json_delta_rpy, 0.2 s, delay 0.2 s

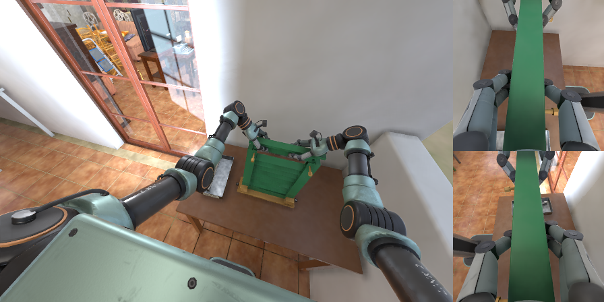R 645 -136 435, 1 77 -64, 100 -1 0, 14, tips 0 -15 145, 12 16 146, -12 16 146. L 646 -18 436, -1 -71 -71, -100 1 0, 16, tips 0 15 146, 12 -18 147, -12 -18 147. Base. Head 17 50. Camera 130 22 980, 61 19 -77, 29 -96 0

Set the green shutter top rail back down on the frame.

{"right": {"position": {"x": -0.2, "y": 0.0, "z": -3.9}, "grip": 0.00}, "left": {"position": {"x": 0.9, "y": -0.1, "z": -4.0}, "grip": 0.00, "index": {"index_x": 0.0, "index_y": 1.1, "index_z": -0.1}}}
